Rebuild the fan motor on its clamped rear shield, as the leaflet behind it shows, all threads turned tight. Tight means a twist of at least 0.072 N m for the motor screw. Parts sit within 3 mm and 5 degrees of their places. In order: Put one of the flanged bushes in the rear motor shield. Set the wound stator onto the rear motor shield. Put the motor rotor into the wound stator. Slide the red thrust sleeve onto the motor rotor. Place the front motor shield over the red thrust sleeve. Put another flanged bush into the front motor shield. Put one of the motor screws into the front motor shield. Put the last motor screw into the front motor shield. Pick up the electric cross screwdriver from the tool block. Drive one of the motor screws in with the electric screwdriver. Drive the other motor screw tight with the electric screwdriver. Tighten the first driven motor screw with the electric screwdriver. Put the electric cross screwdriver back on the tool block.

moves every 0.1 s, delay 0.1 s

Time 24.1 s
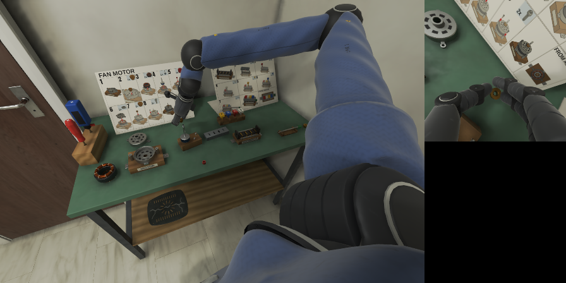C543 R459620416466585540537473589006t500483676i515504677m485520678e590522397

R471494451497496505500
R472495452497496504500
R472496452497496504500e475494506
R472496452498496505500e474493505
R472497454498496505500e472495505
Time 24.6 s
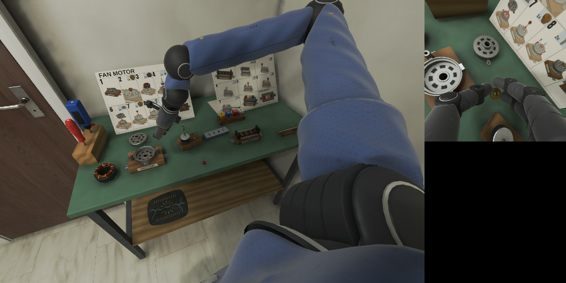C543 R444618391457584534533479592006t500483676i515504677m485520678e575518401

R474500456498496504500
R479502463498496504500
R485505473499497503500
R491507483499498502500
R495508491
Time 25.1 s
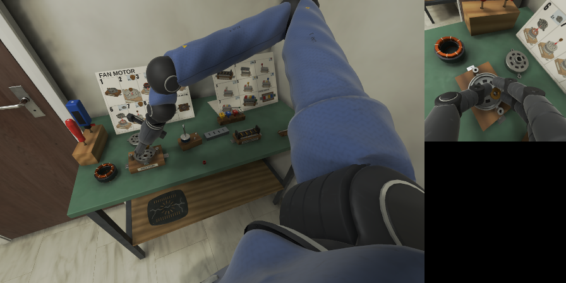C543 R432619372450581530528483594006t500483676i515504677m485520678e561518404

R498505496
R500502498
hold
R500499499500499500500
hold
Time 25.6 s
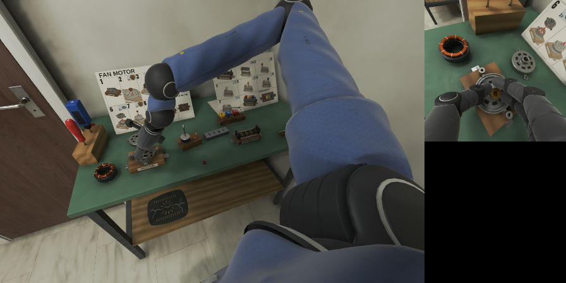C543 R431622371449581529528484595006t500483676i515504677m485520678e560519404

hold
hold
R498500498502500499500
R497503498503500498500
R496505498504500497500e482493500
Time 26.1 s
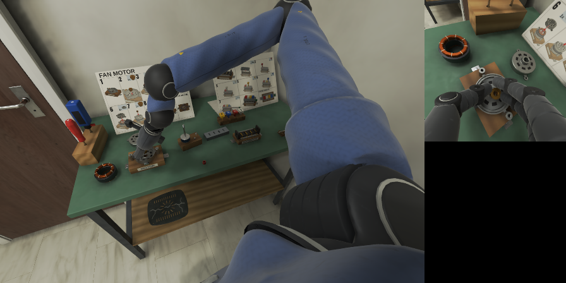C543 R431622371450581530527482595006t500483676i515504677m485520678e557519404

R497505498504501497500e483494501
R498505498503501498500e486499501
R499506498502500498500
R499506498
R500504498
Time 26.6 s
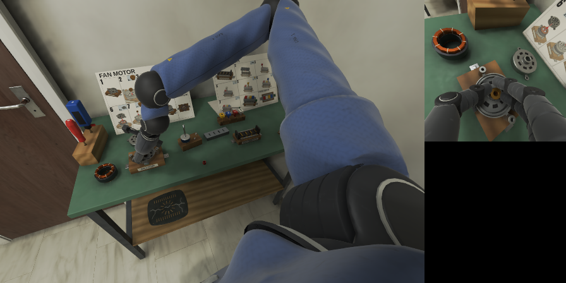C543 R430626371453582533526477594006t500483676i515504677m485520678e549517405

R500502499
hold
hold
Rm500493498
hold
Rt500501500m500497499
